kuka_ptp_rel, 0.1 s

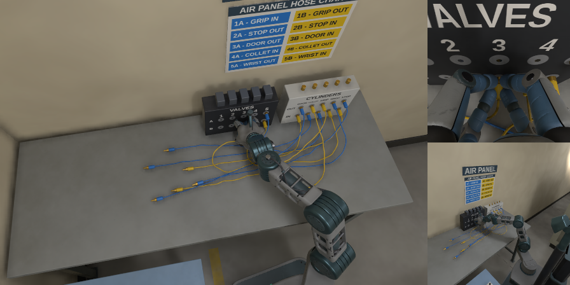R joints 40 -63 19 89 26 27 146, 752 -11 74, 72 -12 -69, -59 -62 -51, 12, tips 0 -15 157, 16 0 158, 0 16 157, -17 0 158. Torso joints 380. Base. Camera 176 332 1226, 43 -16 -89, -33 -94 1

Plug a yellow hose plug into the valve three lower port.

PTP_REL {A1 -0.08, A2 0.08, A3 0.15, A4 -0.10, A5 0.08, A6 -0.12, A7 -0.04}
GRIP(0.0)
SET_ring({ring_x 0.4, ring_y 0.0, ring_z -1.0})
